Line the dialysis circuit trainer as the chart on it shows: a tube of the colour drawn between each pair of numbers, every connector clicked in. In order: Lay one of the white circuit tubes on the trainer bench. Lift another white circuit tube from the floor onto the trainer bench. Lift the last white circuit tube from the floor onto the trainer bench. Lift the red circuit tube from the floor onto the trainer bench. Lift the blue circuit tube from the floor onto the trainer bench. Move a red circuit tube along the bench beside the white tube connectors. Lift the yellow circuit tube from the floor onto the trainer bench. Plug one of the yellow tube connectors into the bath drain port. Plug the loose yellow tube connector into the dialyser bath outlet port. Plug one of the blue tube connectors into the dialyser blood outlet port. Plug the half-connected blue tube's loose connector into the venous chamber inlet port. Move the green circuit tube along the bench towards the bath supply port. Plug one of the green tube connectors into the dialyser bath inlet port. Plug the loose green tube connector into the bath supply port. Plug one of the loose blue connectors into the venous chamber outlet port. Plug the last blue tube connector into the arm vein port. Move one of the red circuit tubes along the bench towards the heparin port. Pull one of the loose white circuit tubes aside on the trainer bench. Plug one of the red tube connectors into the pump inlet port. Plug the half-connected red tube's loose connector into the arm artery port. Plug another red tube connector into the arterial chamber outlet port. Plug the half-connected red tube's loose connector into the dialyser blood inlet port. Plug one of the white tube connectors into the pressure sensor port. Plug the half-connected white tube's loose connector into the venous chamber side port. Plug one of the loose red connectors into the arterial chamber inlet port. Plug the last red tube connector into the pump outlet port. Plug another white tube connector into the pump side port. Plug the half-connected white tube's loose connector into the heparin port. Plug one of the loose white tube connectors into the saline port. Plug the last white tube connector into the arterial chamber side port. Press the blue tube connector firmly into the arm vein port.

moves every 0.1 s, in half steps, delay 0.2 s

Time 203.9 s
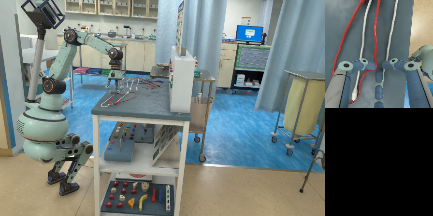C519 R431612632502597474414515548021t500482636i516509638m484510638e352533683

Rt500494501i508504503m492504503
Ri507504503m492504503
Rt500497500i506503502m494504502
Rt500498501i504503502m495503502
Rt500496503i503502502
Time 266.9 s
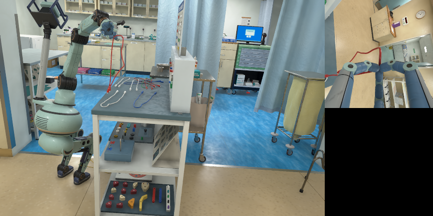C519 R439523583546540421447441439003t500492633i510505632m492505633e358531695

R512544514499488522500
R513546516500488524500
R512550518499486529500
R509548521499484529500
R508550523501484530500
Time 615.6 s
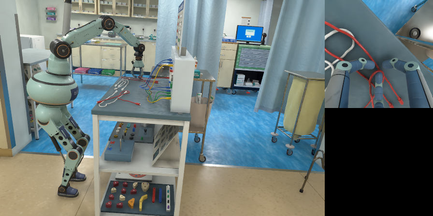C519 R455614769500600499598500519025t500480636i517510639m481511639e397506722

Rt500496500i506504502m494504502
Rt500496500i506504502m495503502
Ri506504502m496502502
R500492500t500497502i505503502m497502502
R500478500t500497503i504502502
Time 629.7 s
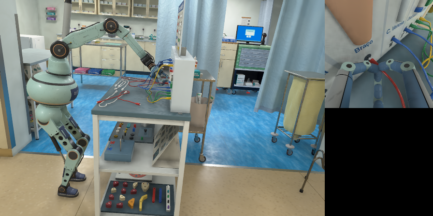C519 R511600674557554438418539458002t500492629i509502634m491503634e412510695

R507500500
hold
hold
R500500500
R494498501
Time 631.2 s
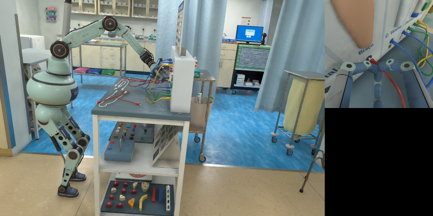C519 R509595676557554438418539458002t500492629i509502634m491503634e409506696

R501504498
R501508498
R501510498
R502512497
R503516495
R503516495
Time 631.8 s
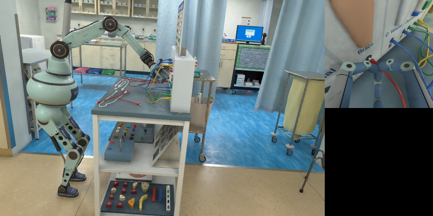C519 R509597676557554438418539458002t500492629i509502634m491503634e410507696

R507512497
R511508498
R511504498
R510502500
R509500501
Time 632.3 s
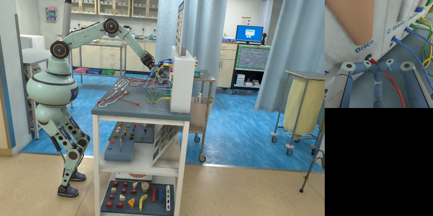C519 R511600674557554438418539458002t500492629i509502634m491503634e412510695

R507500500
R507500500
hold
hold
R508500499499496494500m516493488
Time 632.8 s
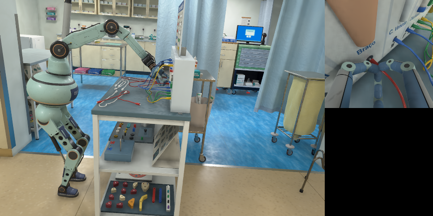C519 R512600675557554438418538458002t500493629i509503634m491503634e412511696

R508502499501492488500
R511502498501492488500
R513500499500492490500
R514500500500492493500t500505498
R514500500499494494500
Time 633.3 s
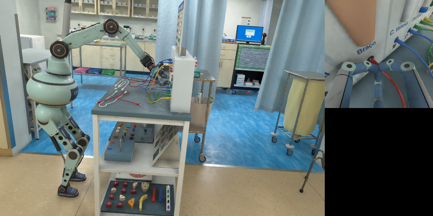C519 R513601674563550440422544454002t500493629i509503634m491504634e412510695

R514500500
Ri483492487
R506500499
R503500500
R498500499
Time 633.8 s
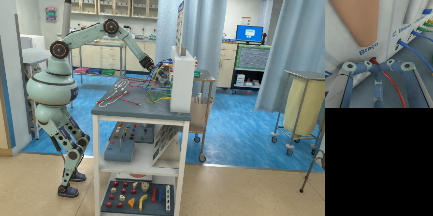C519 R514600675566547442425546452001t500494630i509504634m491504634e412510695

R497500500
R497500500t500504498i485493489m515493489
Rt500503498i487494490m513494490
hold
Ri486494490
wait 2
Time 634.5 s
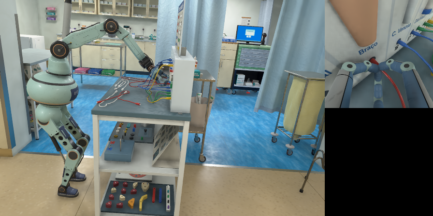C519 R514600675567547442426546452002t500492630i509502635m491503635e412510694

hold
R497500500
hold
Ri486495489
Rt500505497i484494488m515494489
Rt500506496i483493487m516493487
Rt500505497i485495488m514495489
R500500500t500499499i494499493m506499493
Rt500492502i504505497m497505497
Rt500489502i507507498m493507498
Ri508508499m493508499
Rm494505501
Ri502502500m498501500
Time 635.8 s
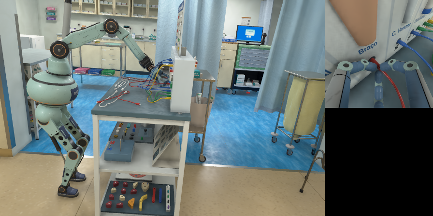C519 R514600675567547442426546452017t500483632i514508632m486508632e412510694

hold
Rm500499500
R500500500t500500501
R497500500
R494498501
R490498503
R487496505
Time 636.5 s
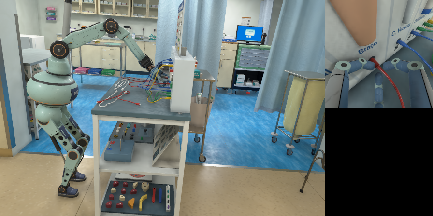C519 R513600675567547442426546452021t500482633i516510632m484509632e411509695

R483494507
R479490512
R468482517
R456472520500502500500
R439456520504510498500
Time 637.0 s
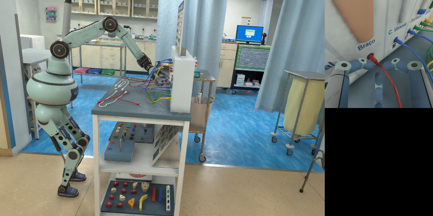C519 R508599677567547443426546451021t500482633i516510632m484509632e408505696

R417444520507520493500
R403438512509530487500
R400438503510538485500
R403444492512542486500
R407450483513544485500
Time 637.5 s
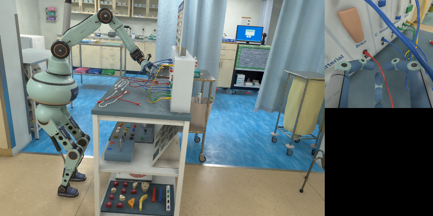C519 R488585681561546435423554467021t500482633i516509632m484509632e396489698

R409452472513546482500
R412458465513546482500
R417464458514548483500
R420468453514550483500
R423474446516550482500
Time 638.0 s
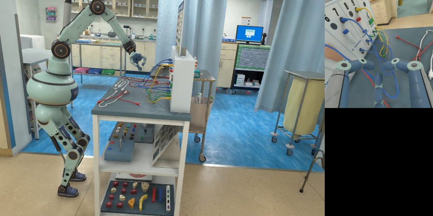C519 R463572674540547421427568504021t500482633i516509632m484509632e384478695

R425480437516550482500
R431488431516550482500
R436494428516550482500
R441502421516552482500
R446510417513550482500
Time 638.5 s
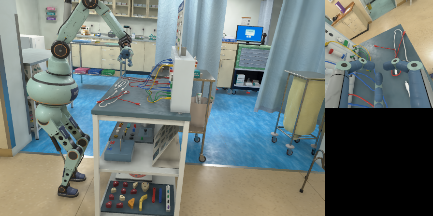C519 R442567658512555417451576543021t500482633i516509632m484509632e375471687

R453518418513548482500
R460526415516546482500
R467534412516546482500
R470544410513546482500
R478556411513544482500
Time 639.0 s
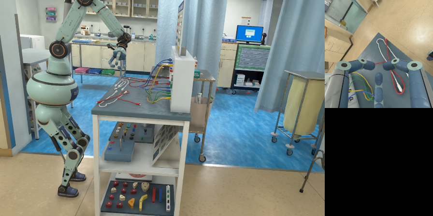C519 R429571637489565425485574566021t500482633i516509632m484509632e374469679

R483564414513542482500
R487570417512538484500
R491580423510534485500
R495580435509530487500
R496572450507522490500
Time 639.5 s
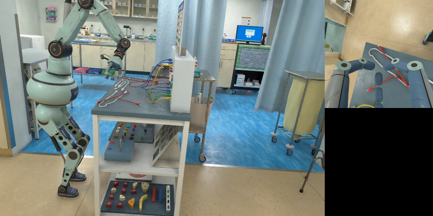C519 R423589612472577443528563572021t500482633i516509632m484509632e385478663

R495558465505514493500
R495544479
R497526490500502497500
R500510497
hold
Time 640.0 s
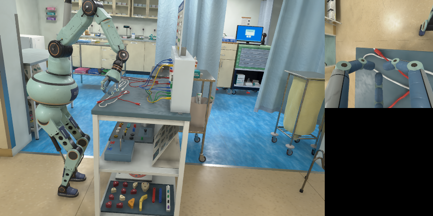C519 R421605602468582452543558569021t500482633i516509632m484509632e393486655

hold
R493502495
R485504490
R476510483500502500500
R471516479500504500500
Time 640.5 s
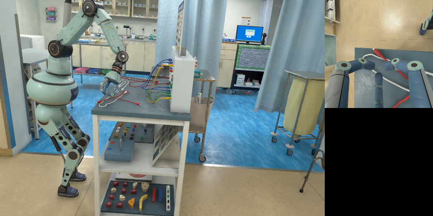C519 R420606601469582451544558569021t500482633i516509632m484509632e392486655

R476524483500504500500
R484530488500504500500
R490530493
R495526497
R498520499
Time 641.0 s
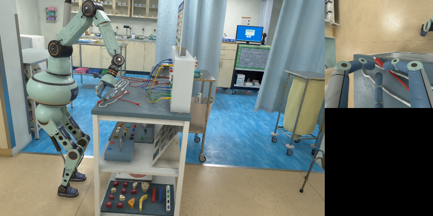C519 R415612597467582453546558568021t500482633i516509632m484509632e394489651

R500514500
R500508500
Rm500502502
Ri500501501
Rm500503502
